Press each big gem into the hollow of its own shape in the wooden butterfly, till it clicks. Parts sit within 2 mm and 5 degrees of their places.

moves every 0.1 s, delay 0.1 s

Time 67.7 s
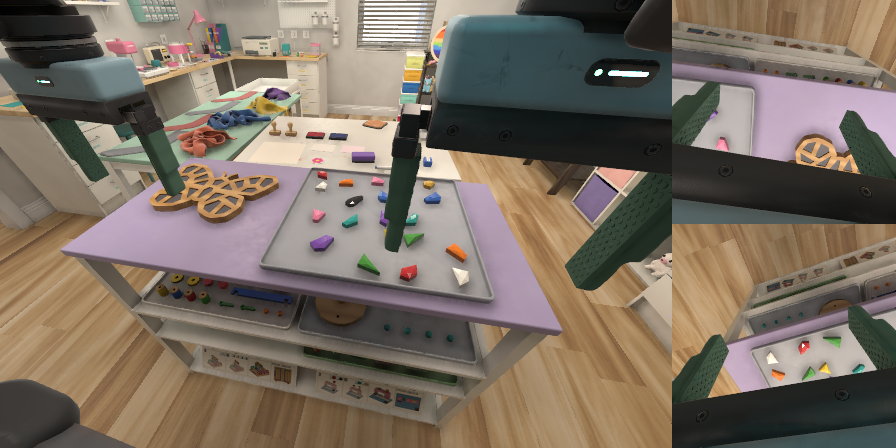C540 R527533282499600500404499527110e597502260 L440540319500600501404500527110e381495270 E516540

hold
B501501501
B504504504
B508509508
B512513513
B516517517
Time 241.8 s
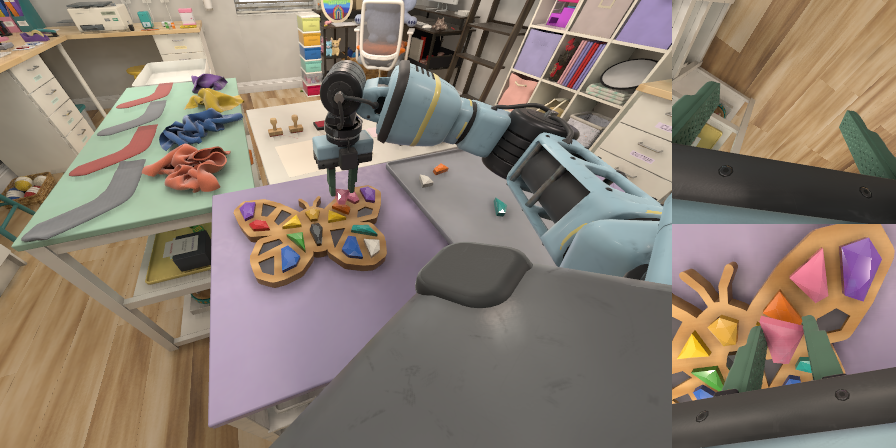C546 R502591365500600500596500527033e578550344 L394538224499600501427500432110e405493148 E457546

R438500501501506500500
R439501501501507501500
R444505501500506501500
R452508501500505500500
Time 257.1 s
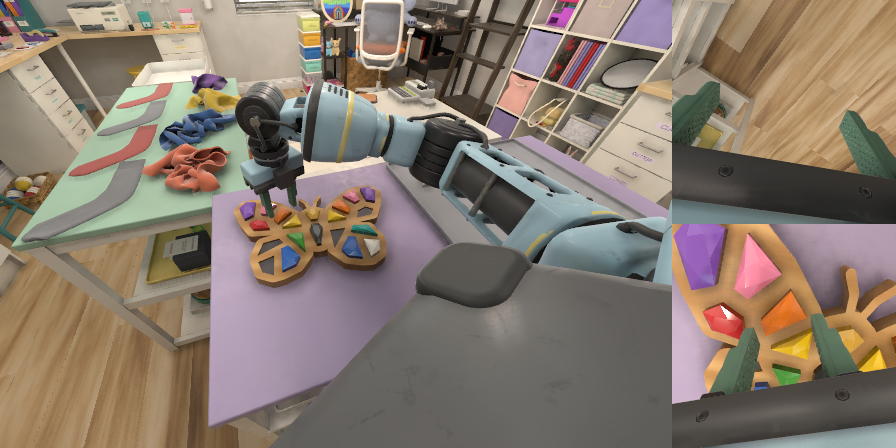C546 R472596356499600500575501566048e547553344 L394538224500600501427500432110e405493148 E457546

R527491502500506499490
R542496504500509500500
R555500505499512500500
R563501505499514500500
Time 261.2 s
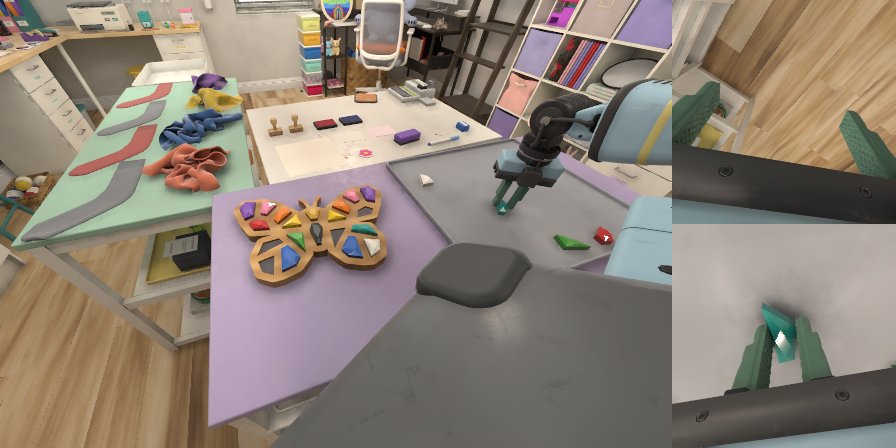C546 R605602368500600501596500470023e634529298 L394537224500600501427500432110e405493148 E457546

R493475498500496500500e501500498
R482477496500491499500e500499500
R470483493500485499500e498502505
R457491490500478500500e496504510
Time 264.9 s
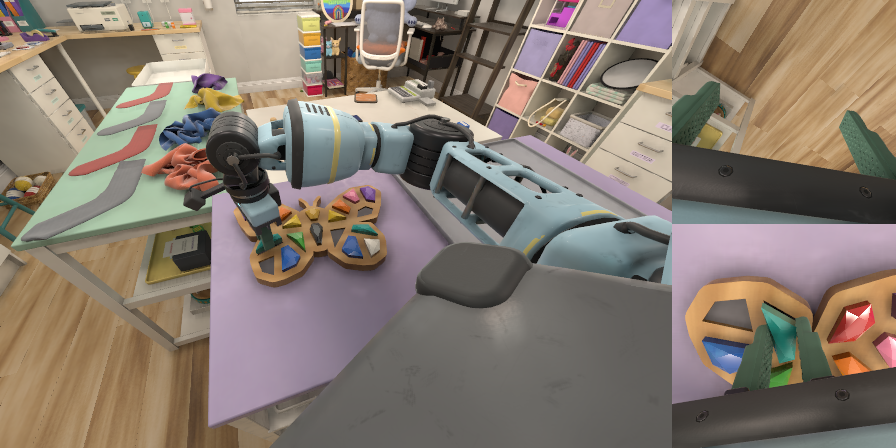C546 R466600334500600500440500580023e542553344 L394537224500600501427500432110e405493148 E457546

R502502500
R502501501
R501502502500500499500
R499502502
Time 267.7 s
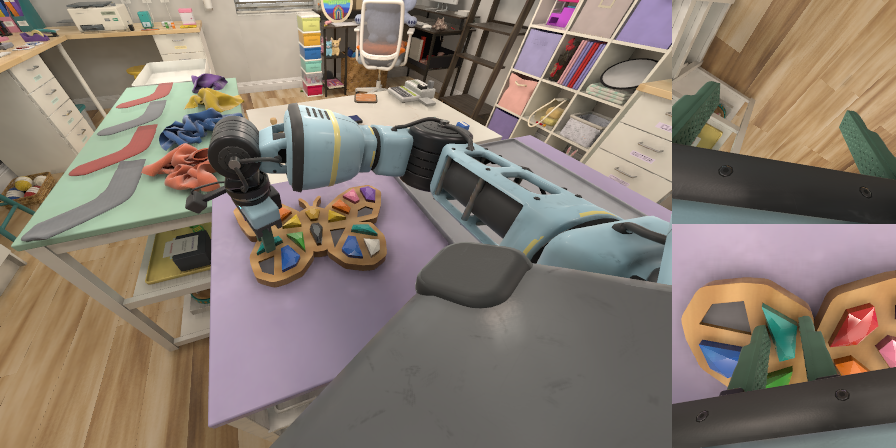C546 R466602334500600500440500580028e542554343 L394537224500600501427500432110e405493148 E457546

R500488500
R501483500
R505483501500501500500
R513486504500503499500
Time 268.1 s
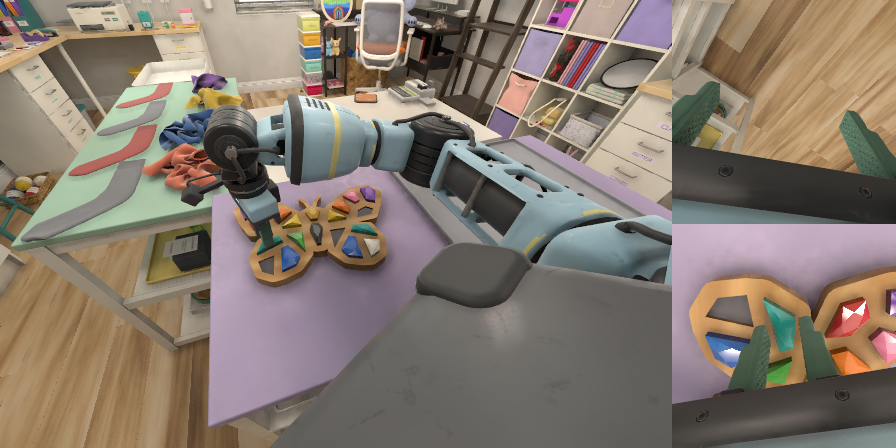C546 R466597334500600500440500580028e542552344 L394537224500600501427500432110e405493148 E457546

R525491509500506500515
R540497514500509500500
R552500517500511500500
R559500517500513500500
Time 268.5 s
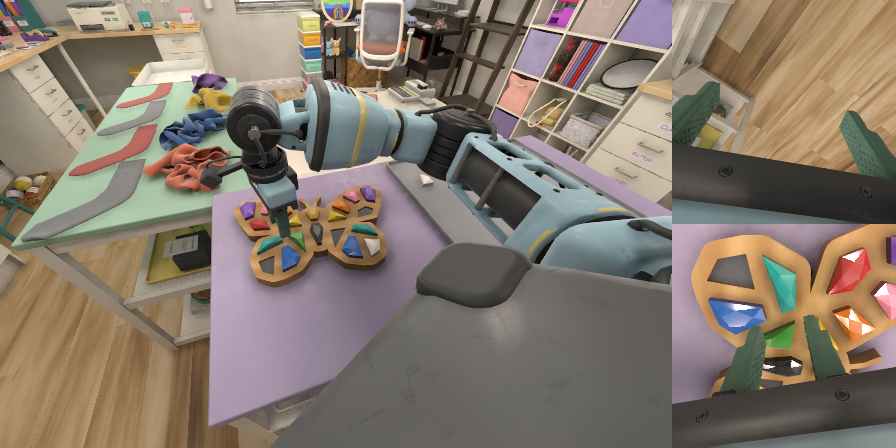C546 R477592338500600500447500585043e552550345 L394538224500600501427500432110e405493148 E457546

R564500516500515500500
R565501514499515499500
R565500513499514499500
R565501511500514500500
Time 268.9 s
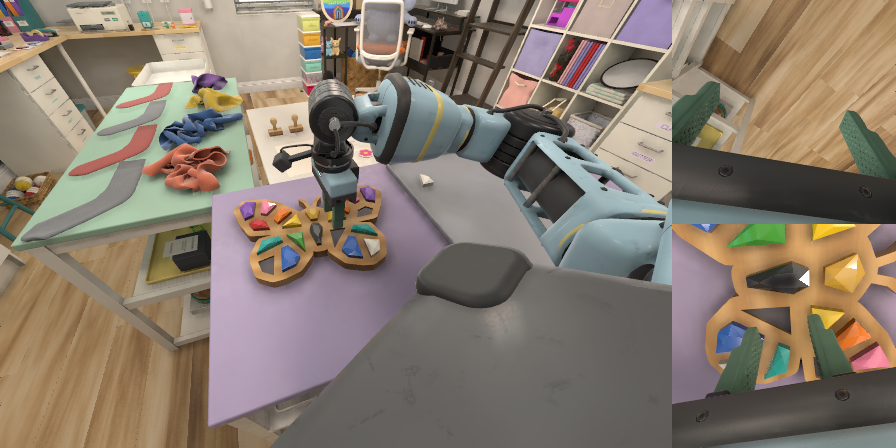C546 R504592345500600500467500594043e580549343 L394537224500600501427500432110e405493148 E457546

R565501508500515500500
R565500506500515500500
R566500504500514500500
R566500502500514500500
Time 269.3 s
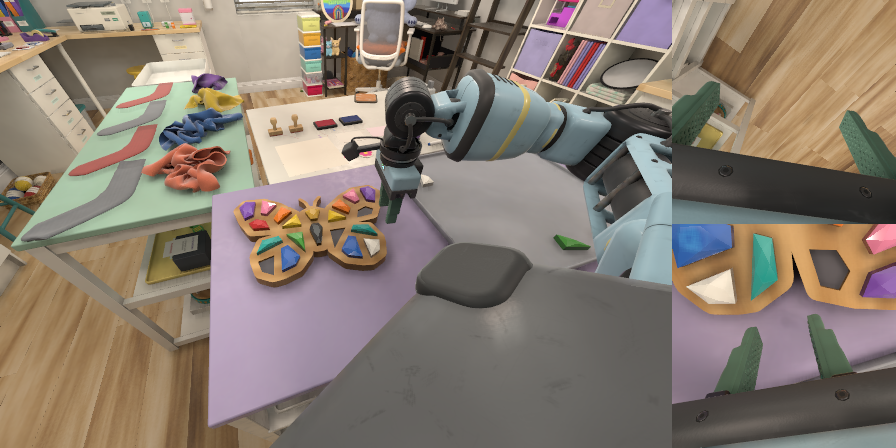C546 R533592350500600500489500599043e607544331 L394537224500600501427500432110e405493148 E457546

R566500500499514500500e545482452
R566500498499514499500
R566500496500515500500
R566501493500515500500
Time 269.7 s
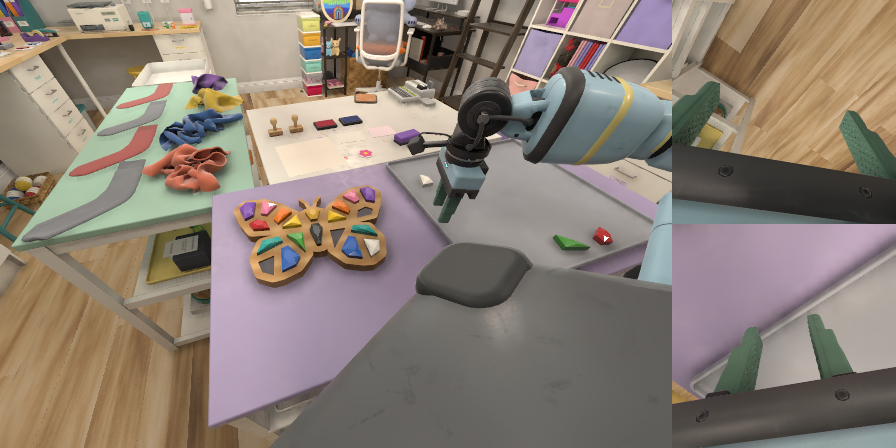C546 R562593350500600500510500600043e628536309 L394538224500600501427500432110e405493148 E457546

R565501492500514500500
R565500491500514500500e516491450
R564500489500515500500e513495451
R564501486500515500500e509496453
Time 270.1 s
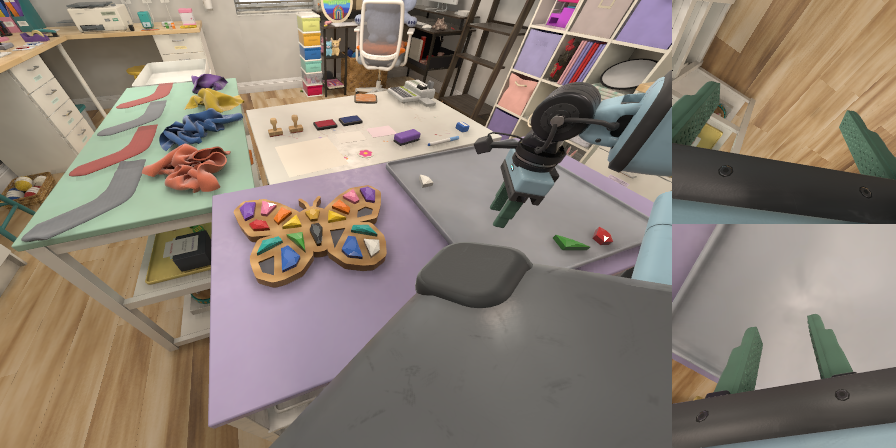C546 R591592347500600500532500595043e638529286 L394538224500600501427500432110e405493148 E457546

R560502485500514500500e505496459
R553504486500512500500e503499466
R542506488500509499500
R528506492499506499500
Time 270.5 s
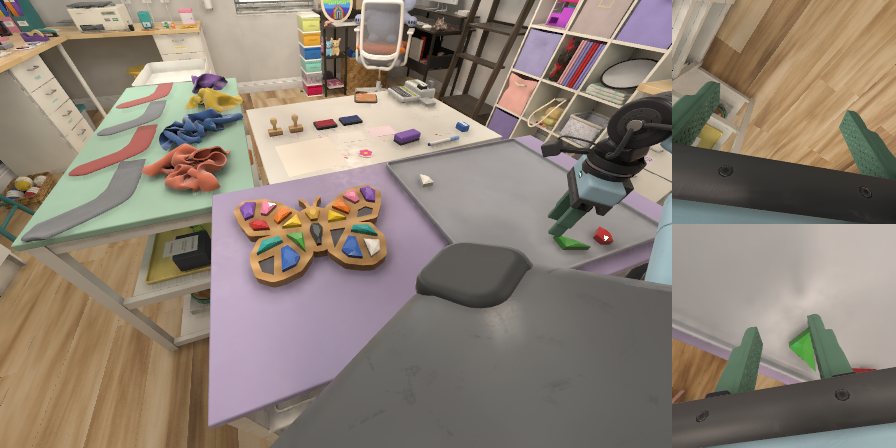C546 R617593340499600501551500586043e641528267 L394538224500600501427500432110e405493148 E457546

R515505496499504500500
R506504498
R501503500
hold
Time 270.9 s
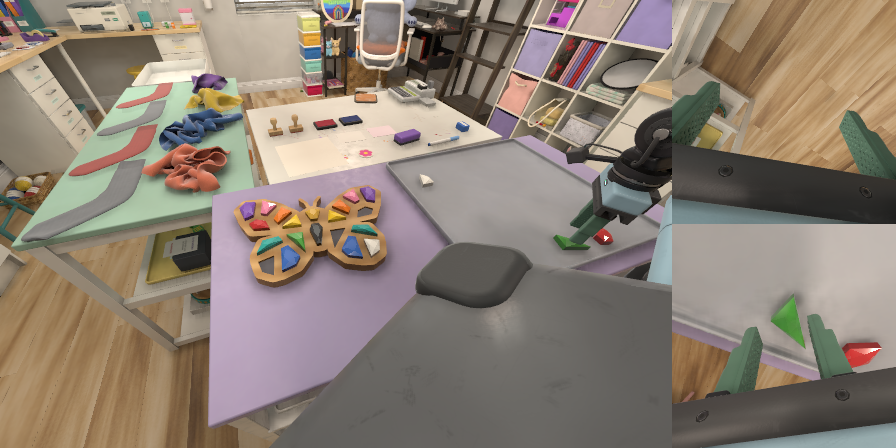C546 R626595338500600500556500583043e641528263 L394538224500600501427500432110e405493148 E457546

hold
hold
R500503500
R499508500500499500500
R499512500
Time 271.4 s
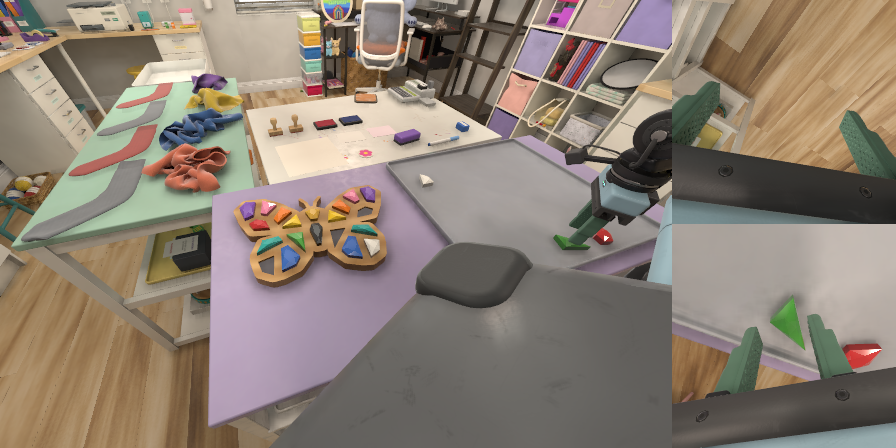C546 R626596338500600500556500583043e641528264 L394538224500600501427500432110e405493148 E457546

R500514500500499500500
R500512501
R500510500e501506501
R500506500
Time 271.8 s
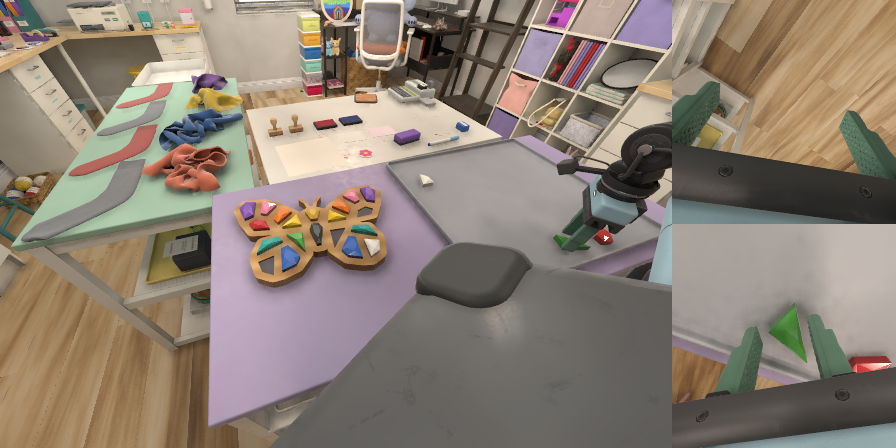C546 R626602338500600500555500584043e642529265 L394538224500600501427500432110e405493148 E457546

R500502500500500499477
R500501500
hold
hold
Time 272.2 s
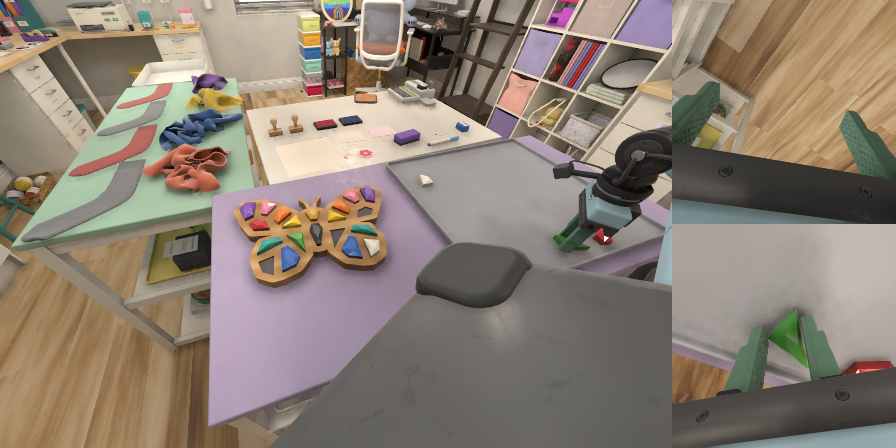C546 R626603338501600500555500583028e642530265 L394538224500600501427500432110e405493148 E457546

R500499500
R500494500
R500487500
R497479501500501500500
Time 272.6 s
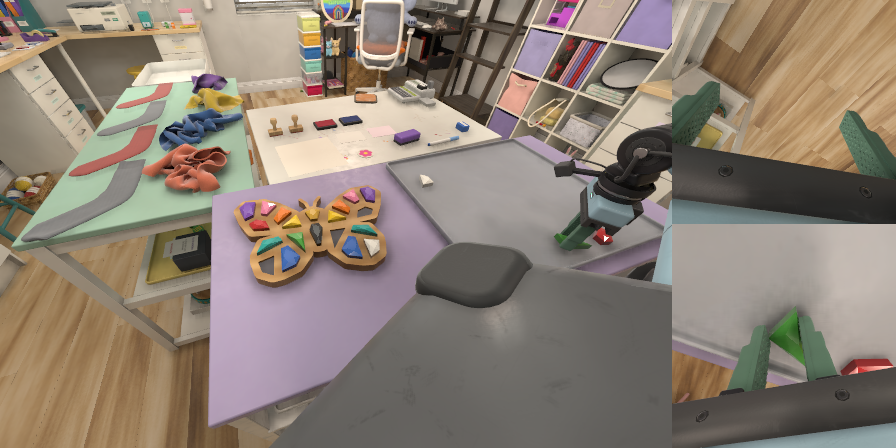C546 R625602338501600500555500583028e642530265 L394538224500600501427500432110e405493148 E457546

R493475502500502500500
R482478505500506500500e499496506
R469483509500511500500e499498515
R454491514500515500500e498498527
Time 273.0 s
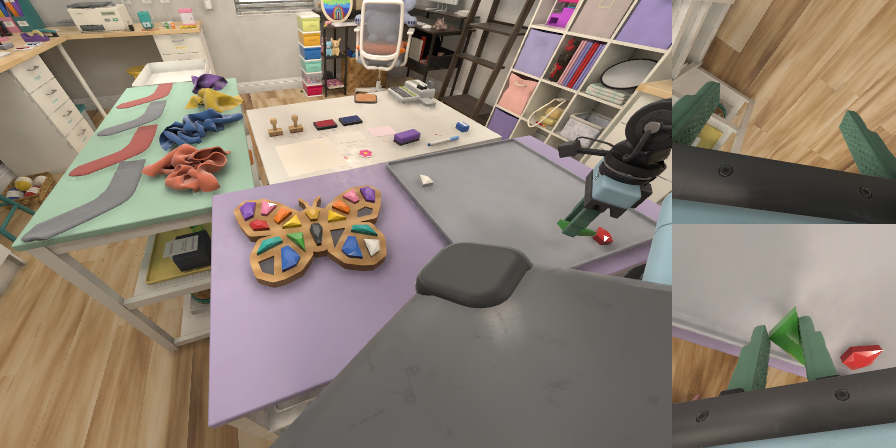C546 R620592340501600500561499579028e641527265 L394538224500600501427500432110e405493148 E457546

R444497516500518500500e496499537
R438500515500519500500e493502543
R436500513500520500500e490505547
R436499511500521501500e486508549
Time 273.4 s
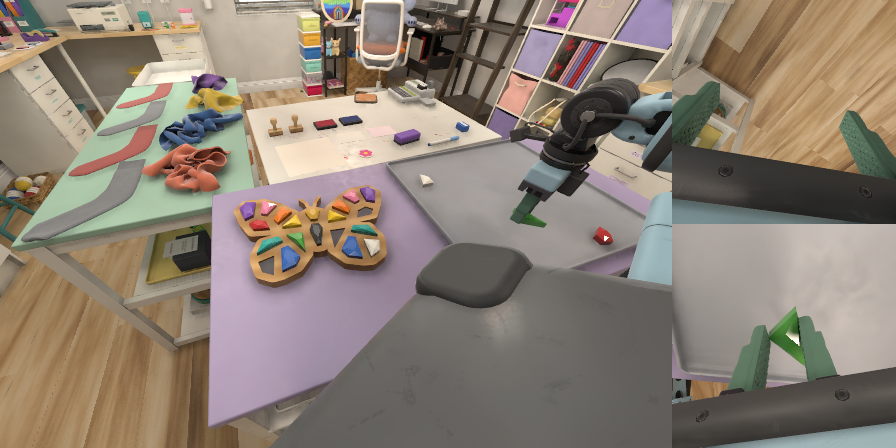C546 R595591346501600500580499560028e639526281 L394538224500600501427500432110e405492148 E457546

R436499509500521501500e482511551
R436500507500521500500e477515553
R435500505500521500500
R434500503500521500500
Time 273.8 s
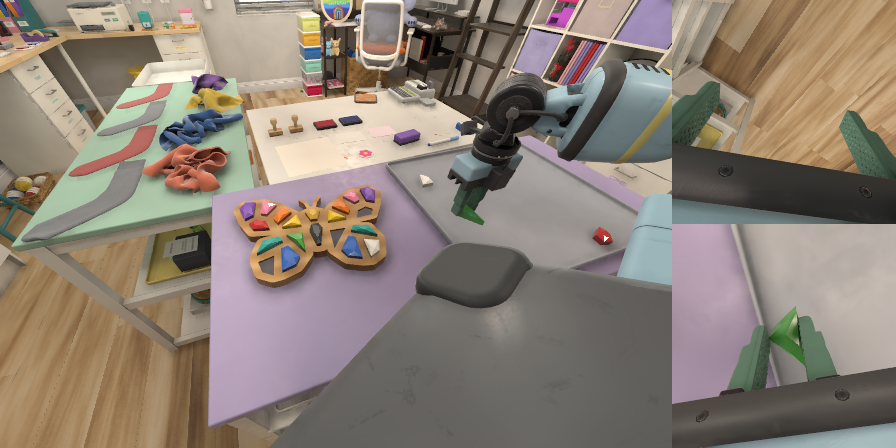C546 R566591350501600500595499532028e631531303 L394538224499600501427500432110e405493148 E457546

R435500501500521500500
R435500499500521500500
R435500497500521500500
R435500495501521500500
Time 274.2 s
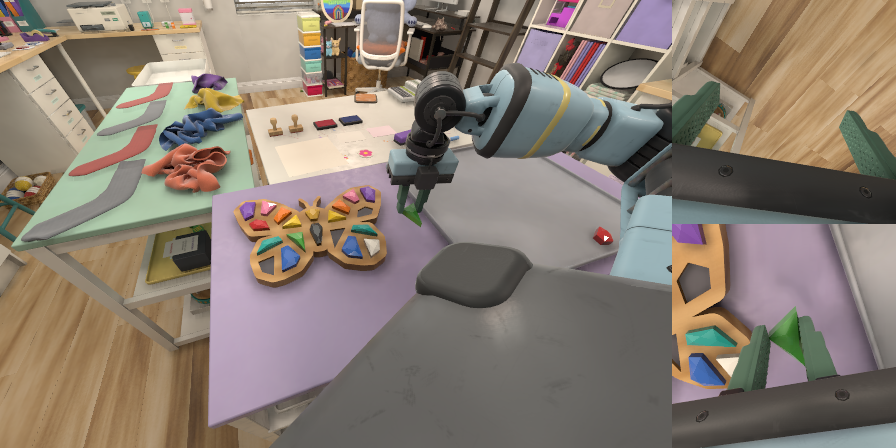C546 R537591350501600500600499501028e614541326 L394538224499600501427500432110e405493148 E457546

R436501493501521500500e443518532
R442505492500519501500e447512524
R450508492500516501500
R464510493500511500500
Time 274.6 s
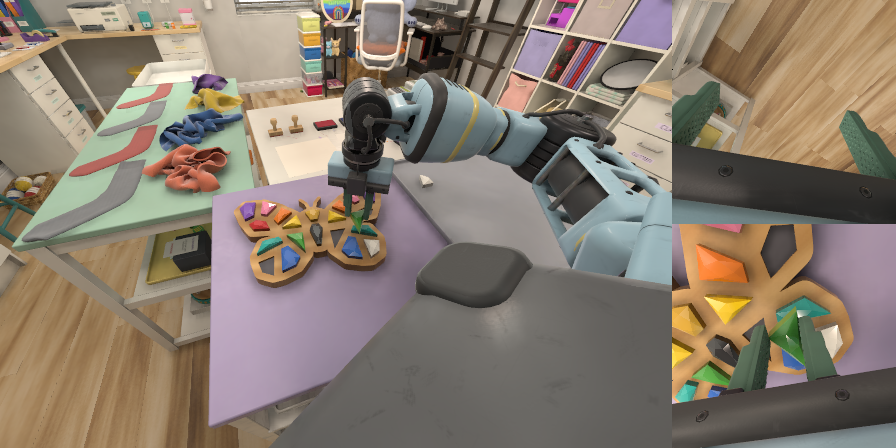C546 R510593347500600500596500472028e589550340 L394538224499600501427500432110e405493148 E457546

R478510496500507500500
R490509498
R498506500
R501503500
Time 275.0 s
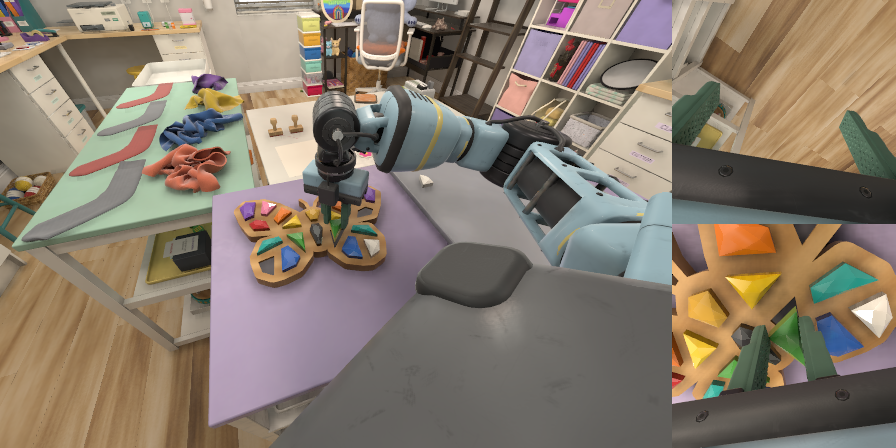C546 R502597345501600500593499464028e578553343 L394538224500600501427500432110e405493148 E457546

hold
R500500500
R500500500500501500500
hold
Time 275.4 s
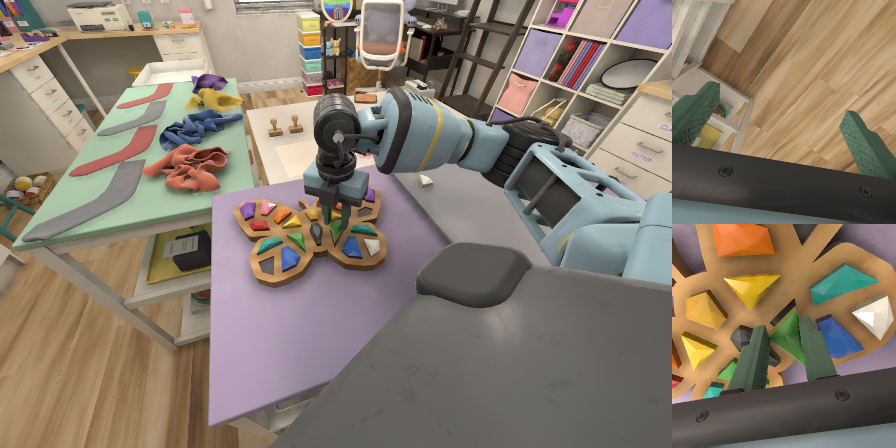C546 R502597345500600500593500464028e578554343 L394538224500600501427500432110e405493148 E457546

hold
R500505500
R500509501
R501510501
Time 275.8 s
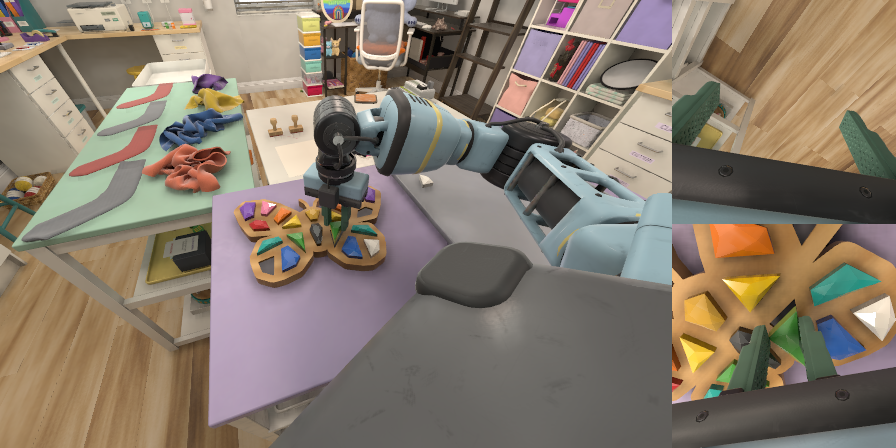C546 R502599345500600500593499463028e578554343 L394538224500600501427500432110e405493148 E457546

R502508501501501500500
R500505501
R498502501
R497501500
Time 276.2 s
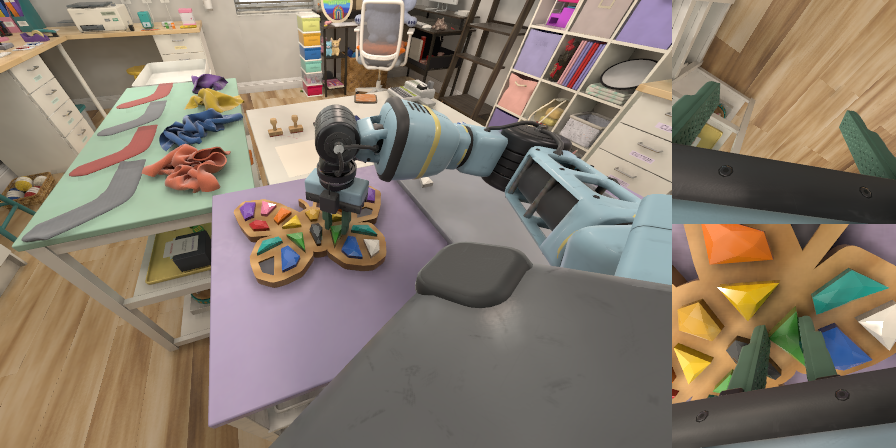C546 R502601345501600501593500462028e579555343 L394538224500600501427500432110e405493148 E457546

R497501499
R499502498
R501502497
R502503498
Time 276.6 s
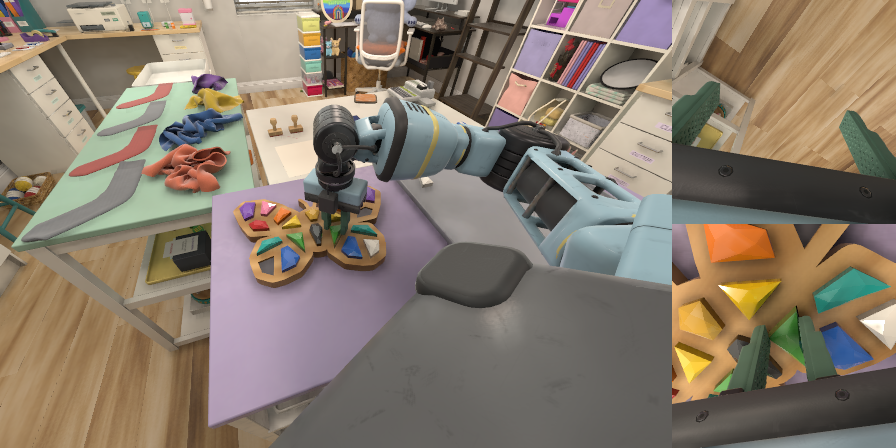C546 R502601345501600501593500462028e578555343 L394538224500600501427500432110e405493148 E457546

R502503501
R501503501499500500500
R499505501
R499507501
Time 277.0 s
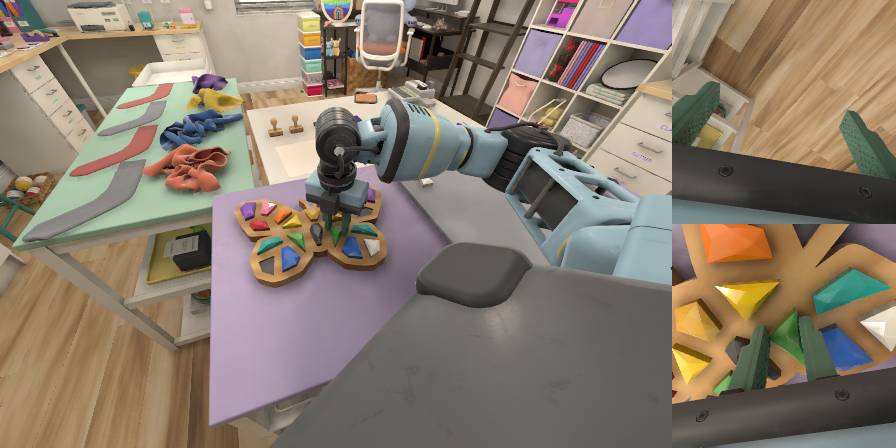C546 R502602345500600500593500462028e579555343 L394538224500600501427500432110e405493148 E457546

R499509500
R500511500
R500512500
R500512500
hold
